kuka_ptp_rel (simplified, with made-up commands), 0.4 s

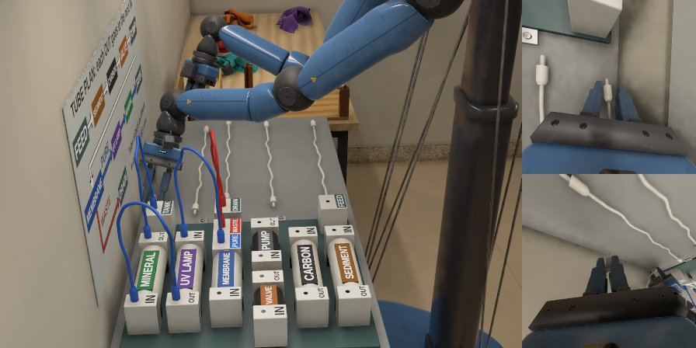R joints 17 20 95 27 -99 -55, 599 -273 114, 35 35 -87, -71 70 0, 13. L joints -26 44 38 -33 -81 -63, 666 63 30, 27 46 -84, 96 -13 24, 27. Torso joints 726. Base. Camera 423 1472 848, -1 -88 -48, -100 2 -3

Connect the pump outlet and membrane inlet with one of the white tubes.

R: GRIP(0.3)
L: PTP_REL {A1 0.09, A2 -0.17, A3 0.43, A4 0.02, A5 -0.17, A6 -0.22}
L: GRIP(0.4)
